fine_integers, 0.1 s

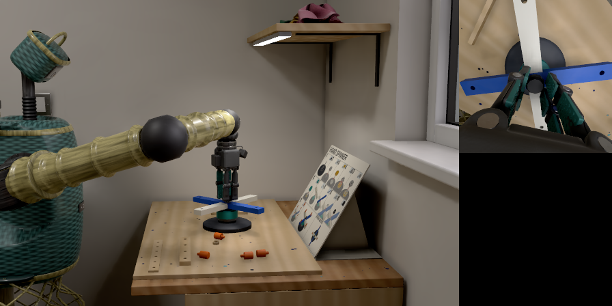R 668 31 122, 0 0 -100, 44 -90 0, 29. Camera 697 -1839 519, -1 99 -14, 100 1 -1
66791,3142,12228,-30598,-7106,-76,2919

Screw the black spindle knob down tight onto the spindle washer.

66779,3212,12206,-30730,-6499,-73,2393
